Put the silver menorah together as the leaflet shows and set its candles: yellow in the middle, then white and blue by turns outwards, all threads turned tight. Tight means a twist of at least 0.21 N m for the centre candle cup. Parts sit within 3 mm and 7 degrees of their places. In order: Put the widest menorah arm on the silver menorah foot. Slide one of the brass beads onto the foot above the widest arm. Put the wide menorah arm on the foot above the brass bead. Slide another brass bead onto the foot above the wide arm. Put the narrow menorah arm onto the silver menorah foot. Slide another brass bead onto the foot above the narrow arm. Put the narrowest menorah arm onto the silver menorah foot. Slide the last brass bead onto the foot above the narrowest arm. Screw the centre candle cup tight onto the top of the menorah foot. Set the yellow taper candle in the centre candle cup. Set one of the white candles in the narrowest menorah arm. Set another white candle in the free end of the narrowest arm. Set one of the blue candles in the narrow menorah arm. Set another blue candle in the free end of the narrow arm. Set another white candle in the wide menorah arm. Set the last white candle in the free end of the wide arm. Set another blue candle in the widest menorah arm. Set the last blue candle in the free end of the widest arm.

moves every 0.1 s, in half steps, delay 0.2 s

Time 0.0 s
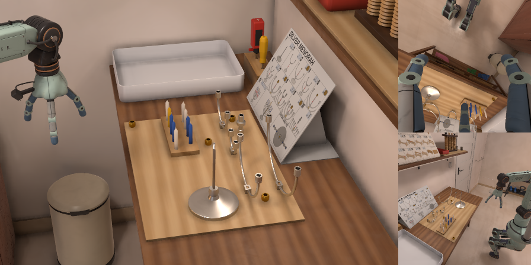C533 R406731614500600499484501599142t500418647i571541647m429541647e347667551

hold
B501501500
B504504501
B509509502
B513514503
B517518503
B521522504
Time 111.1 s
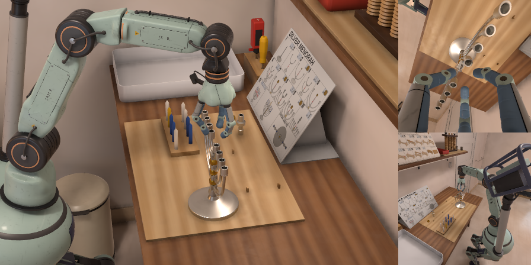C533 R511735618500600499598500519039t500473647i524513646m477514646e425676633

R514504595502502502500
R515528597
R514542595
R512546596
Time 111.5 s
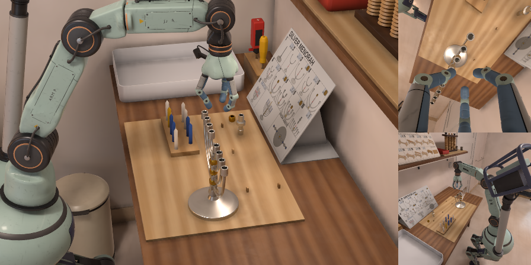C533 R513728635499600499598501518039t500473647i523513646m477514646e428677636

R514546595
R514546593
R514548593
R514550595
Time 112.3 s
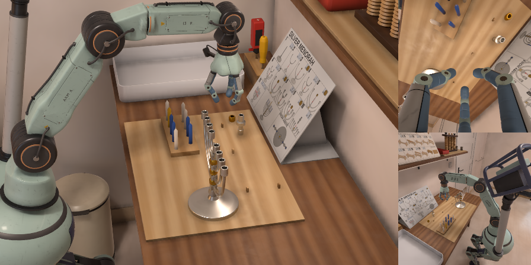C533 R520748676499600499598501517039t500473647i523513646m477514646e437685649

R513554591
R513556589
R513558587500502500500
R513558587
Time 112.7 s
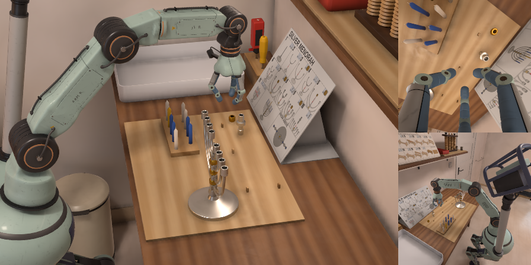C533 R523759696499600499599501517039t500473647i523513646m477514646e445694659

R513564587
R511568579502500498500
R511572569
R509574560
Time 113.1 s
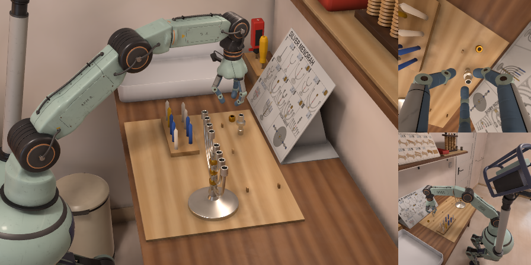C533 R525772715499600499599502516039t500473647i523513646m477514646e452708671

R506564538
R503544514
R500522502
hold
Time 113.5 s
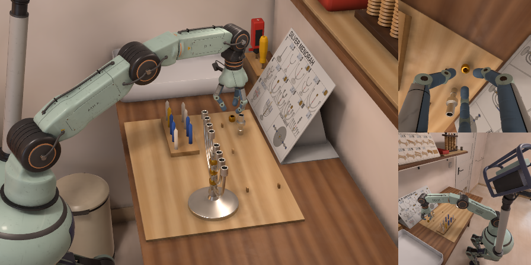C533 R527788727499600499599501516039t500473647i523513646m477514646e456721679

hold
hold
hold
R500502500500502500500
R500506500
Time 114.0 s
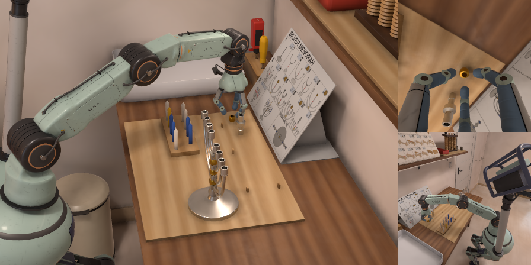C533 R527790728500600499599501516039t500473647i523513646m477514646e456721679

R500510500
R500512498
R500512498
R500512500
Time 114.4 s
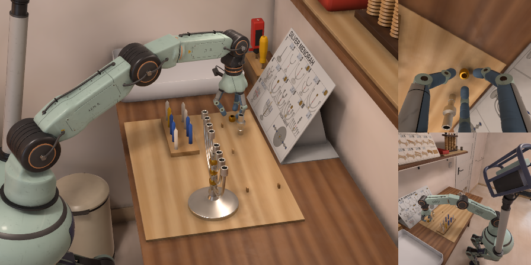C533 R527792728500600499599500516039t500473647i523513646m477514646e456722679

R500512500
R500512500
R500510500
R500510500
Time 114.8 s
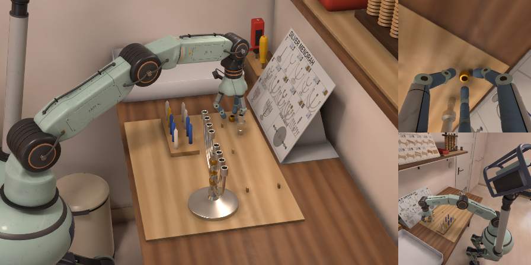C533 R527795727500600499599501515039t500473647i523513646m477514646e456722679

hold
hold
hold
Rt500506500i496498500m504497500
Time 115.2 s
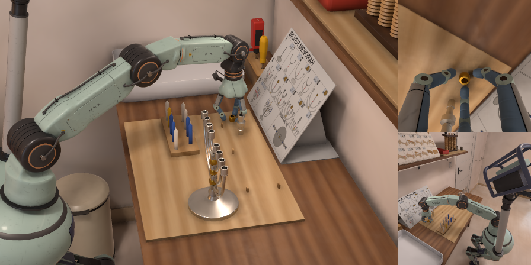C533 R527796727500600499599501515039t500473647i523513646m477514646e456722679

hold
Rt500506500
Rt500506500i496498500m504498500
Rt500506500m504498500
Rt500506500i496498500m504498500
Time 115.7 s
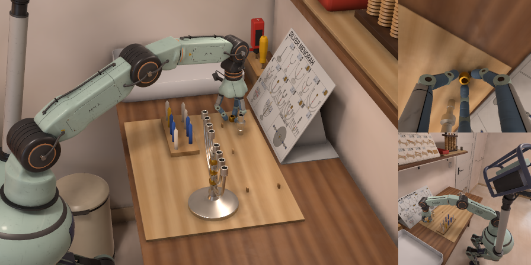C533 R527796727500600499599501515028t500479647i520511646m480511646e456722679

Rt500506499i496498500m504498500
Rt500501499i496498500m500499500
Rt500504497i495497497m505497497
Rt500509496i489494494m512493494
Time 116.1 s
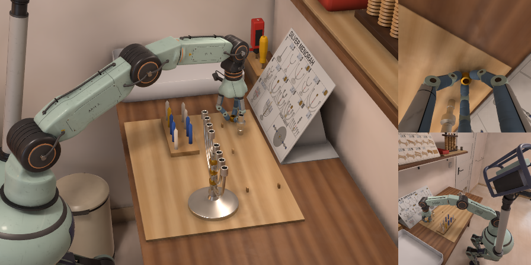C533 R527796727500600499599501515020t500485647i517510647m483510647e456722679

Rt500514494i485491491m518491490
Rm517491491
Rt500512494
Rt500511494
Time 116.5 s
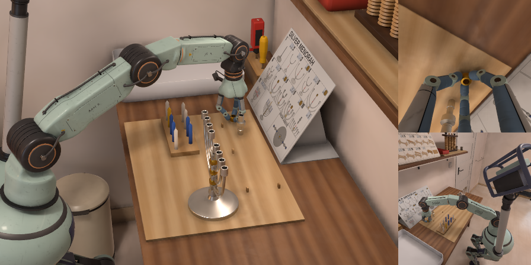C533 R527796727500600499599501515017t500487646i516509646m485509646e456722679

hold
hold
R499476496
R497448488
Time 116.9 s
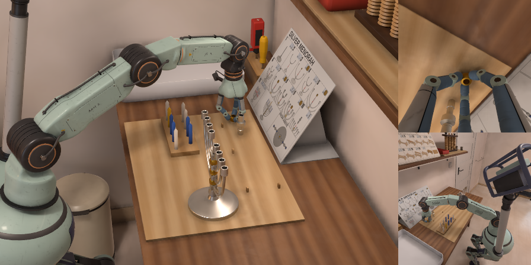C533 R527796727500600499599501515017t500487646i516509646m485509646e456722679

R495426468
R491418447
R487420429i484492491
R487424419
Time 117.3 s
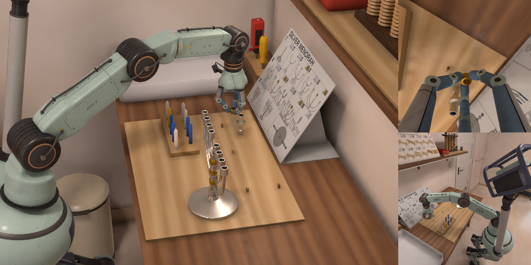C533 R527784723500600499599500515017t500487646i516509646m485509646e455717676

R487430413
R487438411
R486440407
R484442405
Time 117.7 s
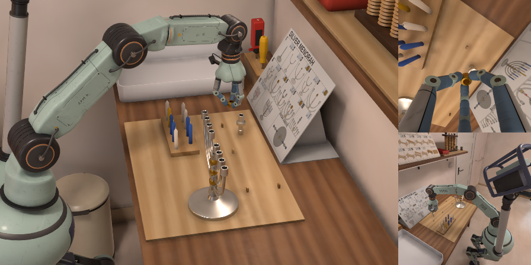C533 R524769705500600500599500515017t500487646i515509646m484509646e448700665

R483444403
R486448405
R486450405
R485450401
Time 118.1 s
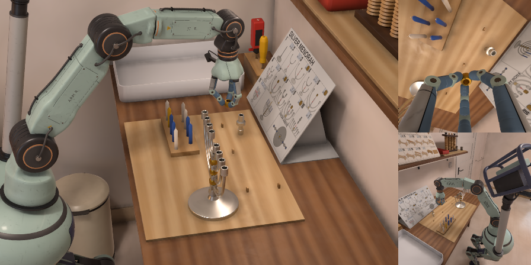C533 R520756685500600500599500516017t500487646i515509646m484509646e440688654

R485450399
R485452401
R485454399498498500500
R483458399
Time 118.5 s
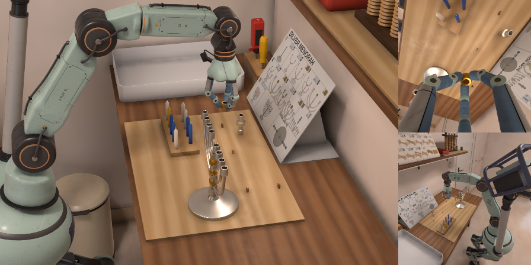C533 R517745663500600500599500516017t500487646i515509646m484509646e433681645

R484460397
R484464397t500510495i484492491m517492490
R484470397
R484480395
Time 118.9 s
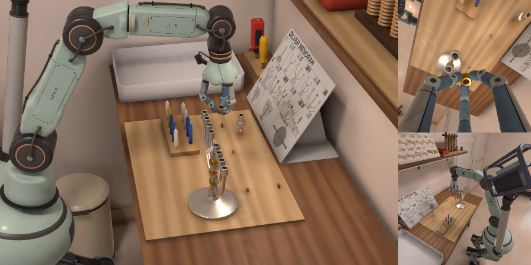C533 R513736641500600500599500516017t500487646i515509646m484509646e427677639

R486500405
R489520421
R493534450
R498538480
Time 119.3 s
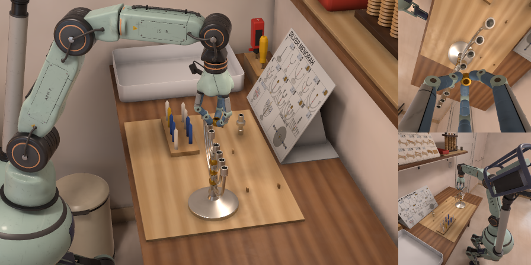C533 R509734620500600500599500516017t500487646i515509646m485509646e424675634

R499524496
R500508500
hold
hold
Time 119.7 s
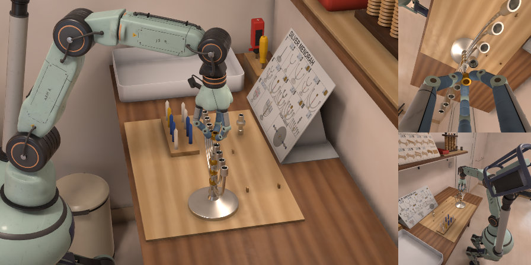C533 R509740615499600500599501516017t500487646i515509646m485509646e424675633

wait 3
R498502500
R496506499
R494510499502500498500
R496510499
R500510500
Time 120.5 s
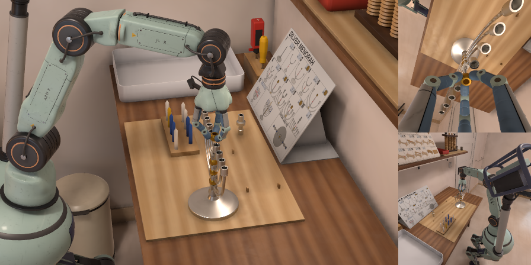C533 R508741615500600500599500516017t500487646i515509646m485509646e423675633

R500510500i483493491m517492491
R500512500
R500512500
R500512500
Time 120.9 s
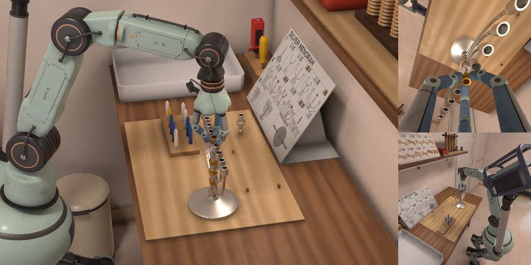C533 R508743615500600500599500516017t500487646i515509646m485509646e423675633

R500512500
R500512500
R498512500
R498512500
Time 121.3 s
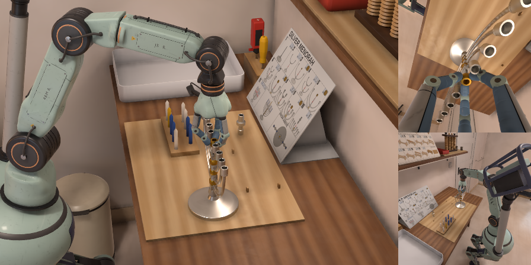C533 R508746615500600500599500516017t500487646i515510646m485509646e423675633

R500510500
R500512500
hold
R498504498
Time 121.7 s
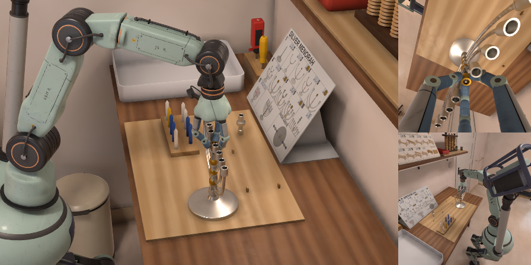C533 R508748615500600500599500516017t500487646i515510646m485509646e423675633

hold
hold
R500508500498500502500t500509496m517492491
R500516500
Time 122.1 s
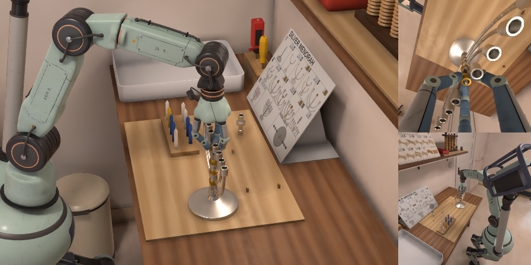C533 R508749615501600500599499516017t500487646i515510646m485510646e423675633

R500514500
hold
hold
Rt500507497i487494494m513494494
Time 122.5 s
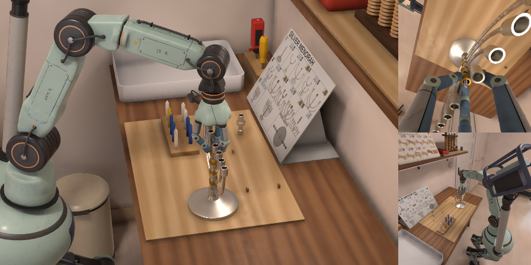C533 R508752615499600500599501516017t500487646i515510646m485510646e424675633

Rt500502499i495498498m505498498
Rt500499500i501501500m499500500
Rt500497500i503501500m497501500
Rt500495500i504502500m496502500
Rt500490500i506503500m494503500
Rt500492500i506503500m493503500
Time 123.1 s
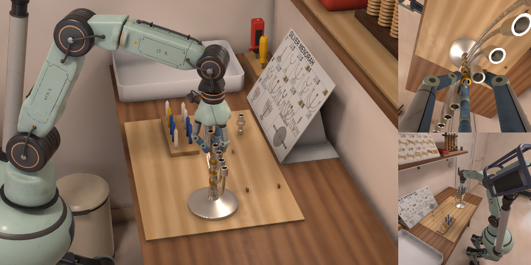C533 R508752615499600500599501516022t500484646i518511646m482511646e424675633

Ri504501500m496501500
Ri500499500m500499500
Rm502499500
Rm502499500
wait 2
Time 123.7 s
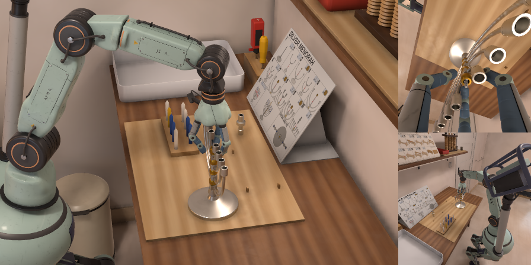C533 R508752615499600500599501516035t500475646i522513646m478513646e424675633

R502500502
R506496501
R506476501
R503454503t500494500i504502500m495502500
R504432520
R510422539m496502500
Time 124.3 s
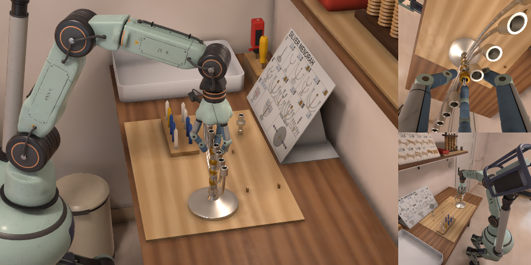C533 R509750615499600500599501516034t500475646i522513646m478513646e425676633

R518442564t500499500
R522470585500498502500
R524494595502490500500
R524512595502478500500
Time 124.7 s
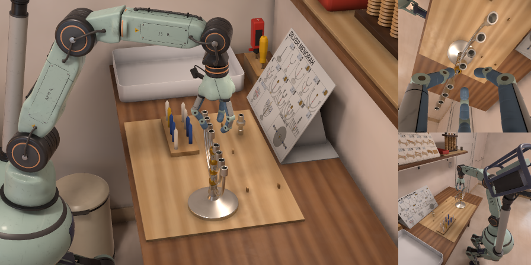C533 R511735623500600499599501516044t500470646i526515646m474515646e425676634

R523522589500470500500
R522528585500464500500
R521532581502464500500
R521534579502464500500
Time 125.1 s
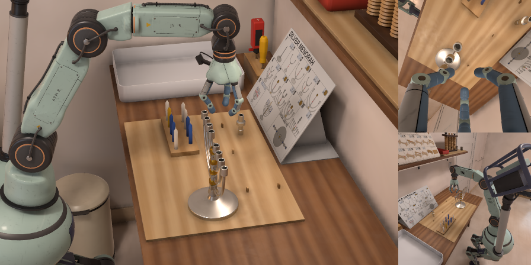C533 R516736644499600499595501530044t500470646i526515646m474515646e430679639

R521538579502462500500
R519540580502462500500
R521540577502464500500
R521542577500462500500
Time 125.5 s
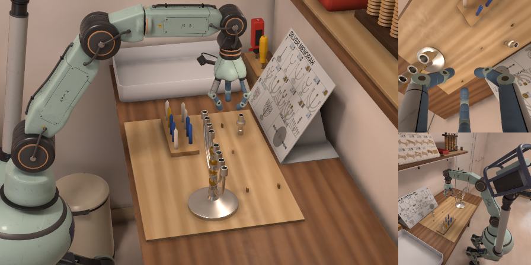C533 R521744661499600499583501556044t500470646i526515646m474515646e436683644

R521544577500462500500
R519546578502462500500
R518546576502464500500
R520546573502464500500
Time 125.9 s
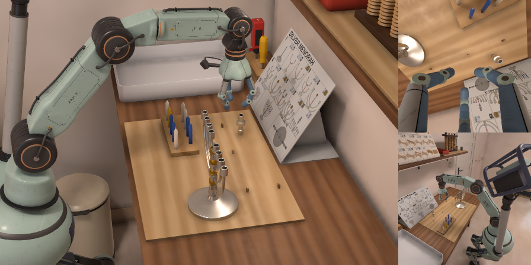C533 R526753678499600499564502577044t500470646i526515646m474515646e444690652

R520548573502464500500
R520552573500462500500
R516554566500464498500
R514556558502468498500
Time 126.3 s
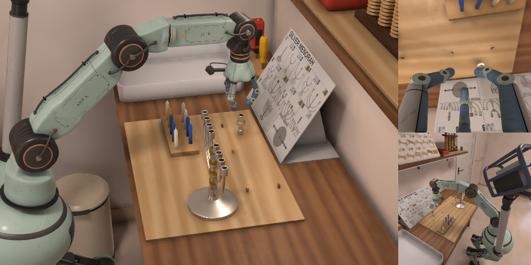C533 R530763694499600500541501591044t500470646i526515646m474515646e451700660

R509546535502476500500
R505538515500486500500
R501522504500494500500
hold
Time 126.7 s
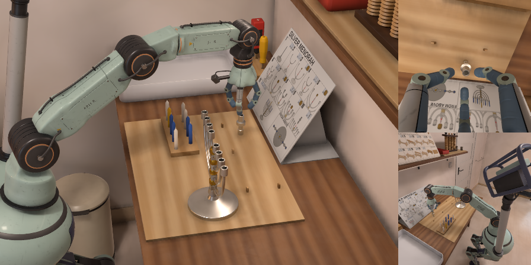C533 R533775706499600499518501598044t500470646i526515646m474515646e456711667

R500498500
hold
hold
hold
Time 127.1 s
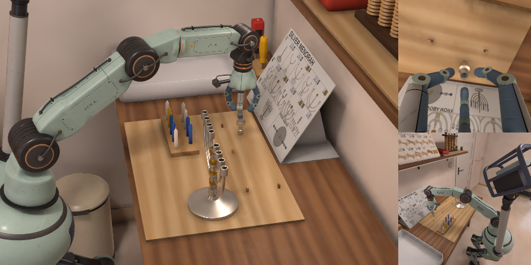C533 R533777707499600499515501599044t500470646i526515646m474515646e456711668

R500504500
R500510500
R500520500
R502528500
R502532500
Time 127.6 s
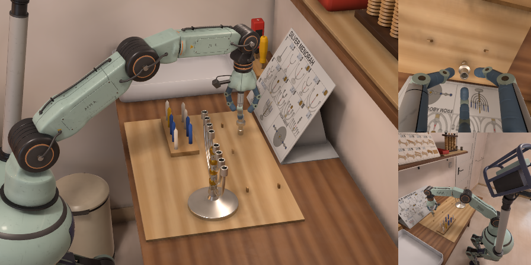C533 R533778707499600499516501599044t500470646i526515646m474515646e456712668

R500534500
R498532500
R500526500
R500514500
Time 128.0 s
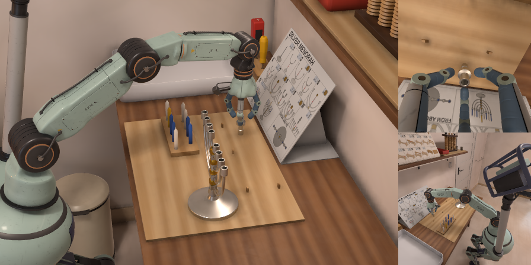C533 R533785707499600499516501599044t500470646i526515646m474515646e457713668

hold
hold
Rt500504500i496498500m504498500
hold
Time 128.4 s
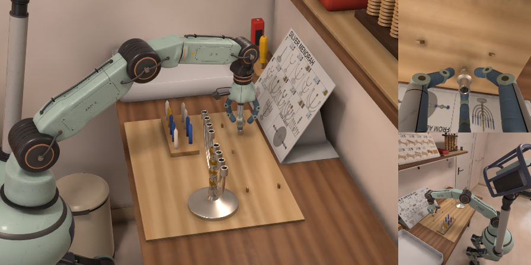C533 R533788707499600499516501599044t500470646i526515646m474515646e457713668

Rt500504500m504498500
Rt500504500i496498500m504498500
Rt500504500m504498500
Rt500504500i496498500m504498500
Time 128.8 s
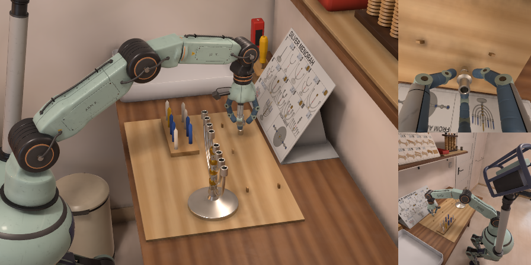C533 R533788707499600499516501599036t500474646i522513646m478513646e457713668

Rt500504500i496498500m504498500
Rt500504500i496498500m504498500
Rt500504499i495497498m506497498
Rt500514493i483490490m518489490
Rt500523487i472484480m528483480
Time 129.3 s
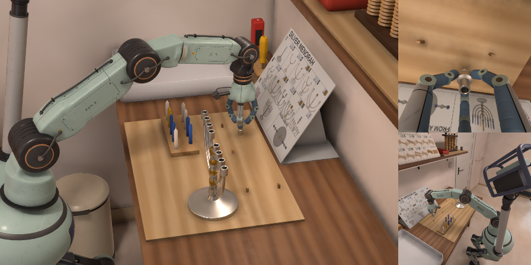C533 R533788707499600499516501599027t500479647i518511647m481511647e457713668

Rt500525486i470482478m531482477
hold
Ri471483479
Rm530482478
